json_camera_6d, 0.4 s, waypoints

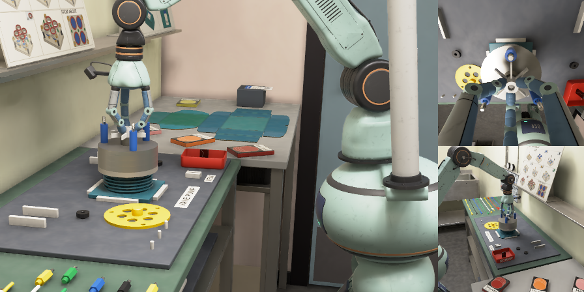R -203 -44 1379, -5 97 25, 65 -16 74, 17, tips 0 -17 146, 16 8 145, -13 7 145. Base. Camera 465, 3 -97 -24
{"arm": {"position": [-0.203, -0.044, 1.379], "rotation": [-0.759, -0.195, 0.621, 0.649, -0.158, 0.744], "gripper": 0.017, "thumb": [0.000, -0.017, 0.146], "index": [0.016, 0.008, 0.145], "middle": [-0.013, 0.007, 0.145]}, "base": [0.000, 0.000, 0.000]}

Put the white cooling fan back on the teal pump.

{"arm": {"position": [-0.204, -0.025, 1.384], "rotation": [-0.762, -0.191, 0.619, 0.647, -0.162, 0.745], "gripper": 0.003, "thumb": [0.001, -0.001, 0.138], "index": [-0.002, -0.001, 0.136], "middle": [0.004, -0.003, 0.135]}, "base": [0.000, 0.000, 0.000]}
